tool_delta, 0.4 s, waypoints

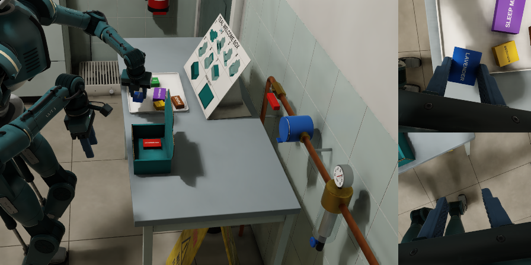R -242 923 1116, 21 98 0, 1 0 -100, 50. L -158 1088 1658, 4 94 33, 99 0 -11, 39. Base. Camera 1948, 5 60 80, 100 -7 0

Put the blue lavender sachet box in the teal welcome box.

R500500501 L426549453483501548495 B500500500
